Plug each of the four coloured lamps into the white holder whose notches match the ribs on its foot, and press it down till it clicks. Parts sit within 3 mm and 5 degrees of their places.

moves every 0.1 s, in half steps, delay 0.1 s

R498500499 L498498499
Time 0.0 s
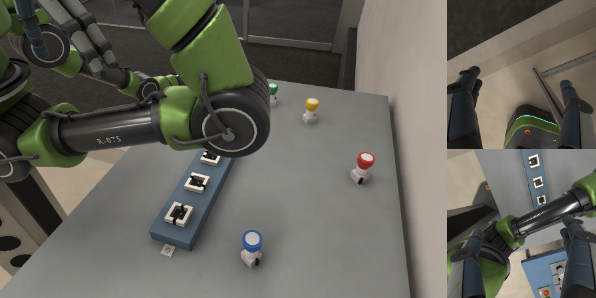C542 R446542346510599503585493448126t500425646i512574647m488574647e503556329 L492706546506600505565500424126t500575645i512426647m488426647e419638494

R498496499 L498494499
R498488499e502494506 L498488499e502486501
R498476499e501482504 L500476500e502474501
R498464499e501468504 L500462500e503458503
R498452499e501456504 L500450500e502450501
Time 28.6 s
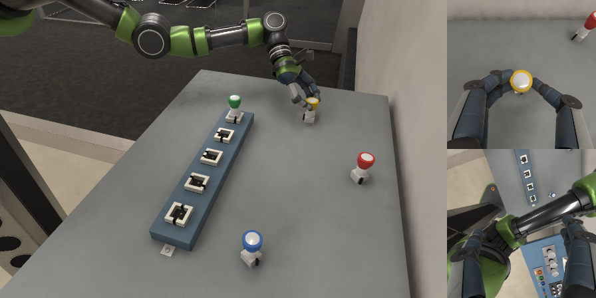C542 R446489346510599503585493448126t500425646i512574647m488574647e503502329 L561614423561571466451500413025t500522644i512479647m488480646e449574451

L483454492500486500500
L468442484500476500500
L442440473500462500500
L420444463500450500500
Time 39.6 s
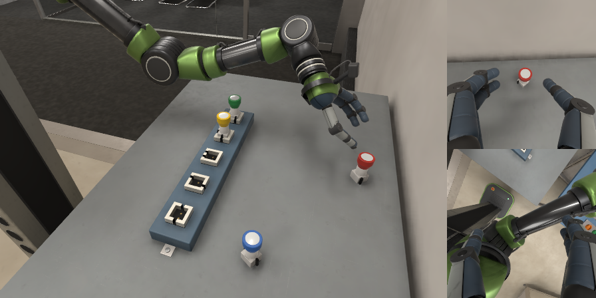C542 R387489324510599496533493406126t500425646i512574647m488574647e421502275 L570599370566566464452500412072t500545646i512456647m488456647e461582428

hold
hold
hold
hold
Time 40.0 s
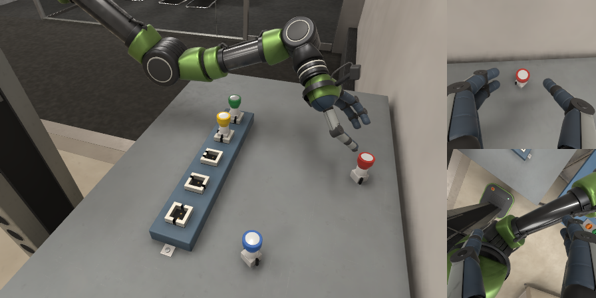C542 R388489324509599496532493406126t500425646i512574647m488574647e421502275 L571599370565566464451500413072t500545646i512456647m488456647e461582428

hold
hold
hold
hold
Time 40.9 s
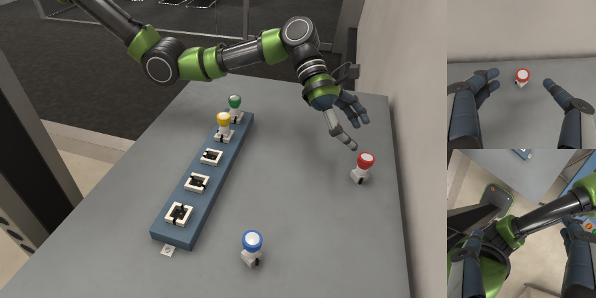C542 R388489324510599495532493406126t500425646i512574647m488574647e421502275 L571599370565566464451500413072t500545646i512456647m488456647e461582428

L511534487t500495500i500505500m500505500
L516546483t500495500i500505500m500505500
L520550482t500495500i500505500m500505500
L523550485501500502500t500495500i500505500m500505500
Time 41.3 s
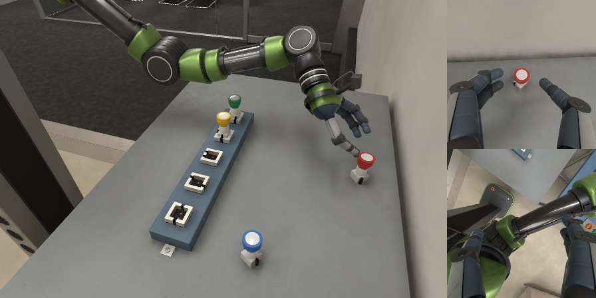C542 R388489324510599495532493406126t500425646i512574647m488574647e421502275 L572603368565566464451500413059t500539646i512462647m488463647e462581427

L523544487t500495500i500505500m500505500
L520534490t500495500i500505500m500505500
L514522492t500495500i500505500m500505500
Lt500495500i500505500m500505500
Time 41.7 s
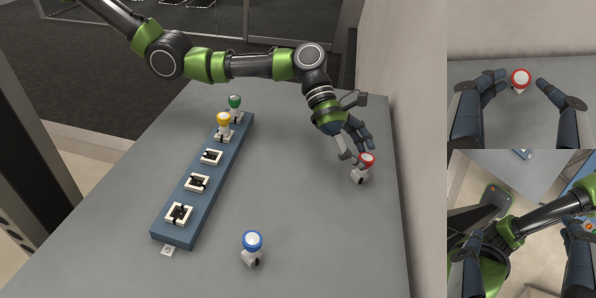C542 R388489324510599495532493406126t500425646i512574647m488574647e421502275 L577612365565567464451500413046t500532646i512469647m488469647e466576425

Lt500494500i500505500m500506500
L498500501t500494500i500505500m500506500
Lt500494500i500505500m500506500
Lt500494500i500505500m500506500
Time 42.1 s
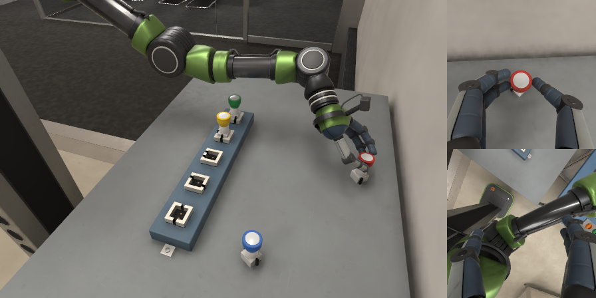C542 R388489324510599495532493406126t500425646i512574647m488574647e421502275 L578614364565567464451500413035t500526646i512474647m488475647e467574425

Lt500499500i500502500m500501500
Lt500488495i500509497m500510496
Lt500476489i500518493m500519493
Lt500468483i500525490m500526489
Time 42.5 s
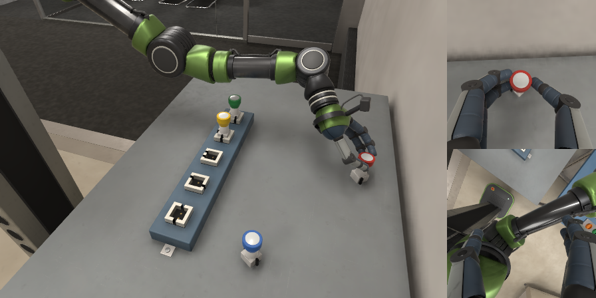C542 R388489324510599495532493406126t500425646i512574647m488574647e421502275 L578614364565567464451500413028t500522645i512477646m488478647e467574425

hold
Lt500471485i500525490m500527489
Lt500472486
L497492503
L494482502
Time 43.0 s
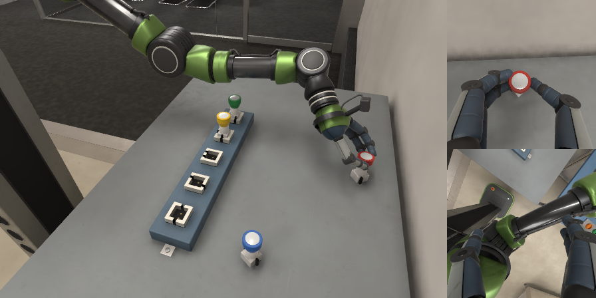C542 R388489324510599495532493406126t500425646i512574647m488574647e421502275 L578614364565567464451500413025t500520644i512478646m488478647e467574425

L481468499499496498500
L458458498499492498500
L427456492500484500500
L399458488500476500500
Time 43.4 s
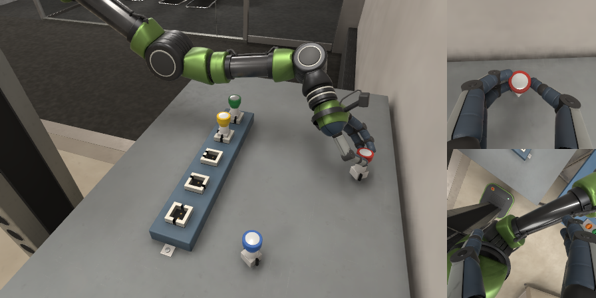C542 R388489324510599495532493406126t500425646i512574647m488574647e421502275 L576610364566567465453500412025t500520644i512478646m488478647e464578425

L377464486501470502500
L366470484500466500500
L363474486500462500500
L362478484500458500500
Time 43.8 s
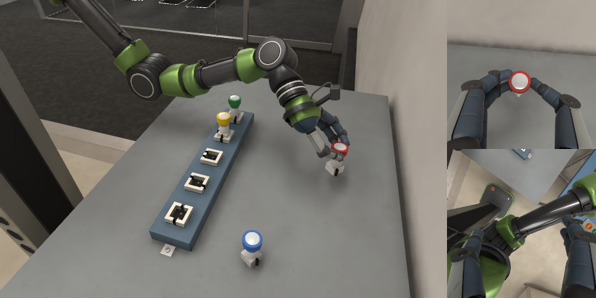C542 R387489324510599495532493406126t500425646i512574647m488574647e421502275 L558604362570567475466500406025t500520644i512478646m488478647e448593424

L362480484501456502500
L362482484501456502500
L362482484501456502500
L364482483501456502500
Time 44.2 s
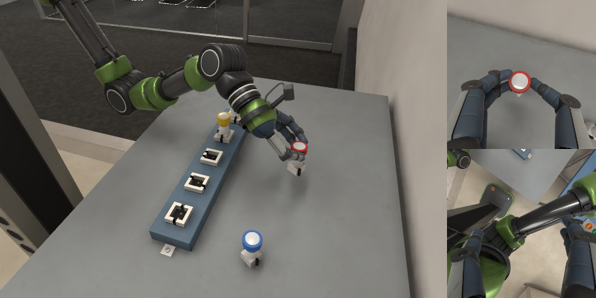C542 R388489324510599495532493406126t500425646i512574647m488574647e421502275 L535601359573568493490501401025t500520644i512478646m488478647e431603422

L364480483501456502500
L365482485502456501500
L365482485502458499500
L362486484500460500500
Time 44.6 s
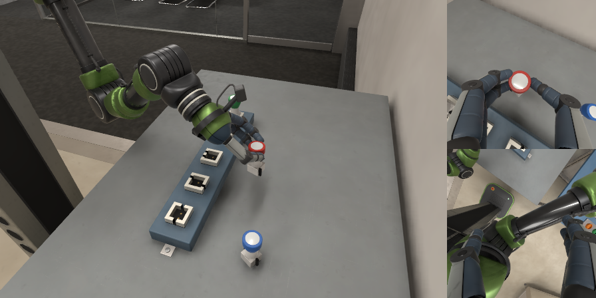C542 R387489324510599495532493406126t500425646i512574647m488574647e421502275 L513598357572569511514501401025t500520644i512478646m488478647e419606420

L368492484501464502500
L378504487501470502500
L404514490501476502500
L436524494501484502500
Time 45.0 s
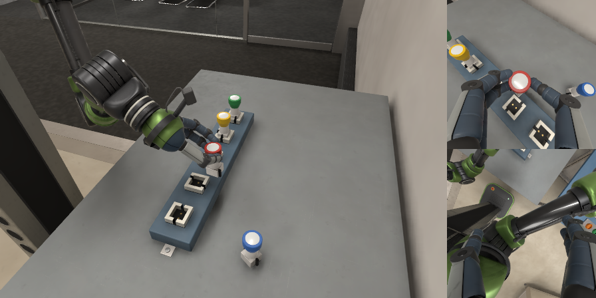C542 R387489324510599495532493406126t500425646i512574647m488574647e421502275 L491597354568569525534501406025t500520644i512478646m488478647e411608417

L466524497500490500500
Lt500473487m500528488
hold
hold
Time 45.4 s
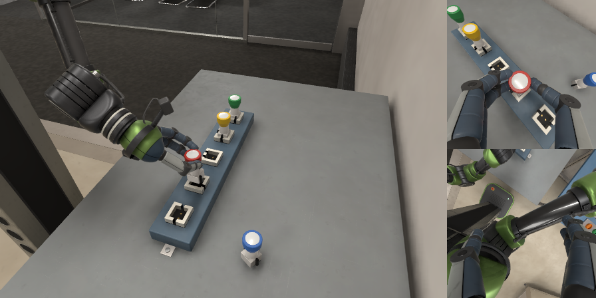C542 R388489324510599495532493406126t500425646i512574647m488574647e421502275 L483601353566569530541501409025t500520644i512478646m488478647e407609418

hold
L499498502501498502500
L501502502501496502500
L504506501501494504500
L504510501
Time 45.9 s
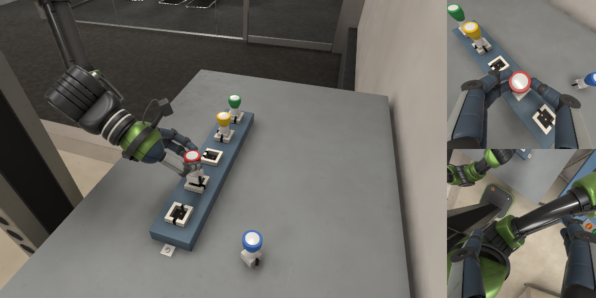C542 R387489324510599495532493406126t500425646i512574647m488574647e421502275 L483601353565569531542502409025t500520644i512478646m488478646e407608417

L502512501
L499514502
L499514502
L499514502
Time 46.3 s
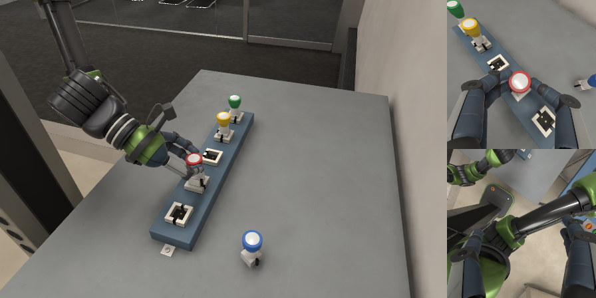C542 R388489324510599496532493406126t500425646i512574647m488574647e421502275 L484603353563570533544503410025t500520644i512478646m488478646e408608417

L499512502
hold
hold
hold
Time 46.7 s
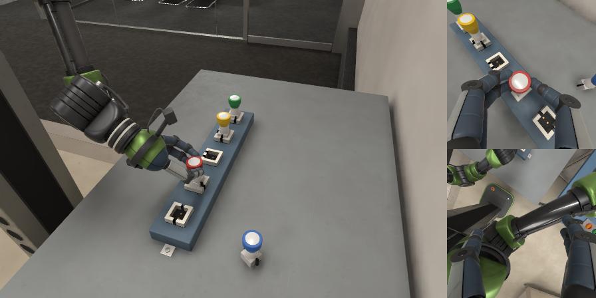C542 R387489324510599495532493406126t500425646i512574647m488574647e421502275 L484605353563570533544503410025t500520644i512478646m488478646e407609418

hold
L499504502
L499512502
L499518502
L499522502
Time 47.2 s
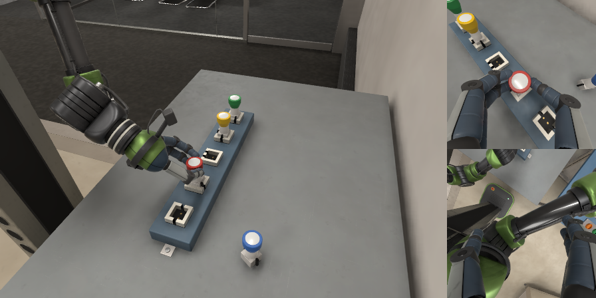C542 R387489324510599495532493406126t500425646i512574647m488574647e421502275 L484606353564570533544503410025t500520644i512478646m488478646e407609418

L499522502
Lt500471486m500526490
L499510504
L499500504
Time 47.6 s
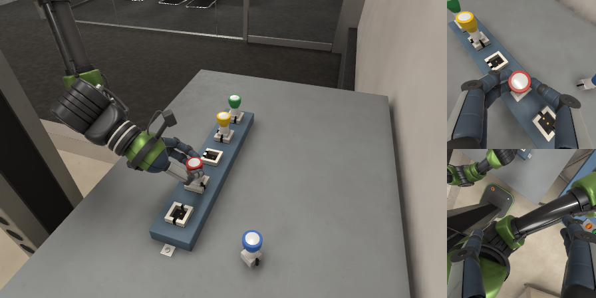C542 R387489324510599495532492406126t500425646i512574647m488574647e421503275 L484606353564570532544502410025t500520644i512478646m488478646e407609418

L499492504
L497488505
L497488503
L497488503
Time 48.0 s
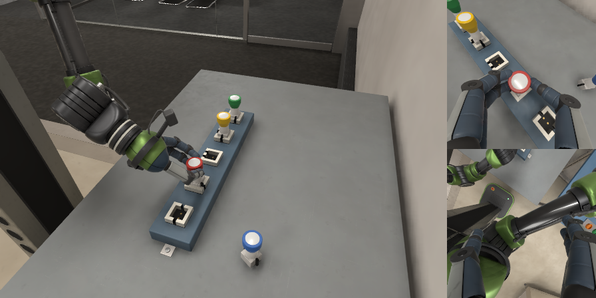C542 R388489324510599496532493406126t500425646i512574647m488574647e421502275 L484606353563570533544503410025t500520644i512478646m488477647e407609418

hold
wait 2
L497494503t500478490i500519493m500520492
L497496503t500492497i500507498m500507498
Lt500501500i500499500m500499500
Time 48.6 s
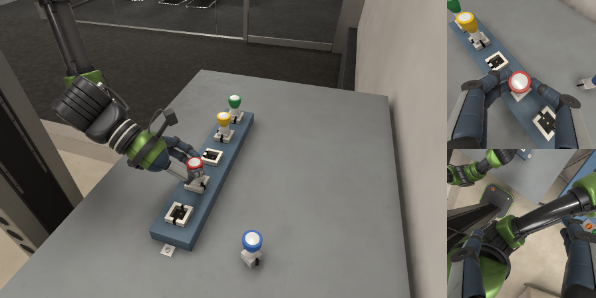C542 R388489324510599496532493406126t500425646i512574647m488574647e421502275 L484606353563570533544502410025t500520644i512477646m488477647e407609418

Lt500502500i500498500m500498500
Lt500502500i500497500m500497500
Lt500503500i500496500m500497500
L493494498t500513501i500489500m500488500
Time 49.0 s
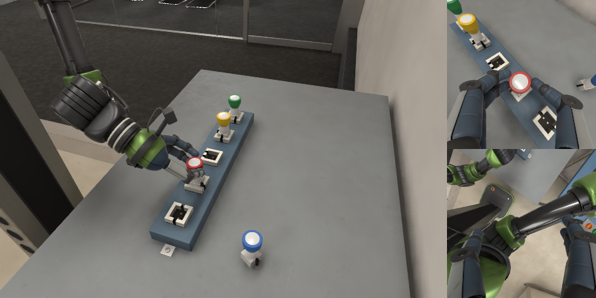C542 R387489324510599495532493406126t500425646i512574647m488574647e421502275 L484605353564570533544502410032t500524644i512475647m488474647e407609418

L488484493t500522501i500482500m500482500
L481466476t500518501
L480452458500504500500
L494452429500512500500m500497499
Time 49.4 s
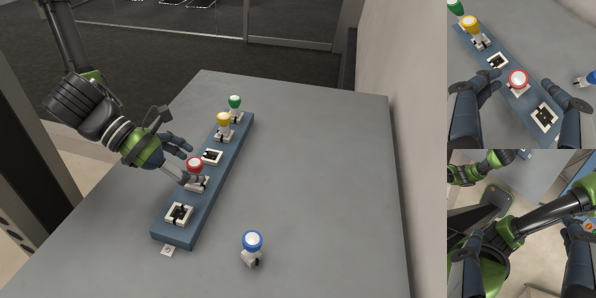C542 R388489324510599495532493406126t500425646i512574647m488574647e421502275 L482602351563570533543503410068t500543645i512458647m488458647e407608416

L515462406498520501500
L536480394498526501500
L550494394496530501500
L561504395496532499500
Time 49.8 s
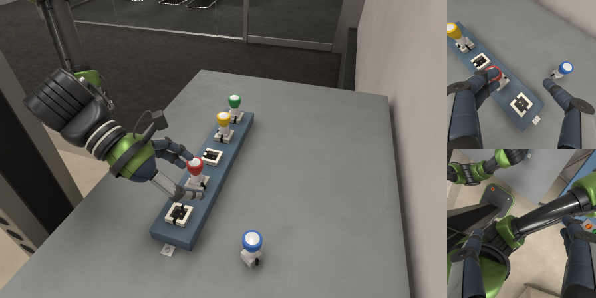C542 R387489324510599495532493406126t500425646i512574647m488574647e421502275 L484597338566570527535503406071t500545645i512456647m488456646e411603406

L564510398496534499500
L566518410496530499500
L562526426496526499500
L549528453496518499500
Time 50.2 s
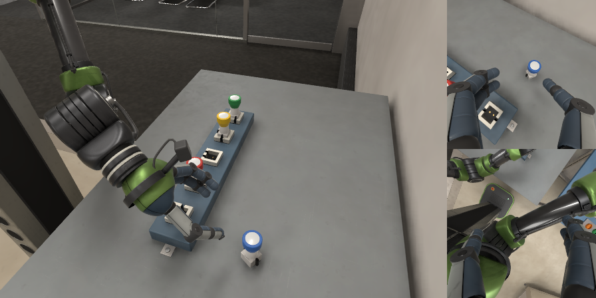C542 R388489324510599495532493406126t500425646i512574647m488574647e421502275 L495599318570570513517501401072t500545645i512456647m488456646e417597398

L535526475498512501500
L519516493
L509508502498504501500
hold
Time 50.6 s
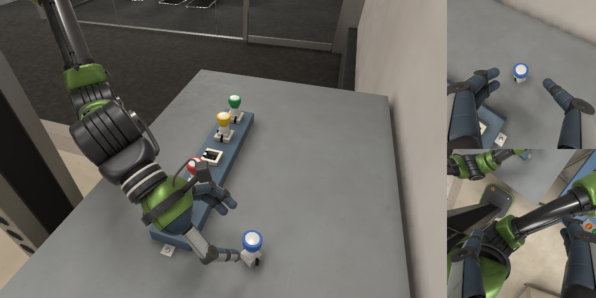C542 R388489324510599495532493406126t500425646i512574647m488574647e421502275 L501603313570571508510501401072t500545645i512456647m488456646e421595397

hold
hold
L502504501t500496500i500504500m500504500
L509512502t500495500i500505500m500505500
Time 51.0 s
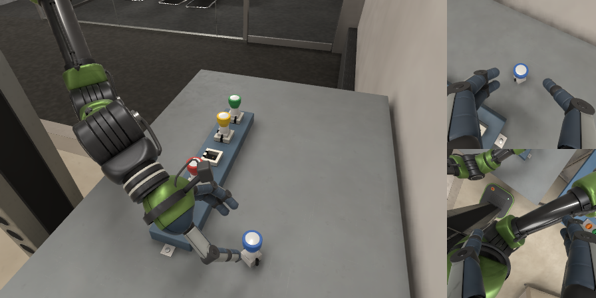C542 R387489324510599495532493406126t500425646i512574647m488574647e421502275 L501603313570571507510500400071t500545645i512456647m488456646e421595397

L520524503t500495500i500505500m500505500
L529536506t500495500i500505500m500505500
L535544506t500495500i500505500m500505500
L535546506t500495500i500505500m500505500
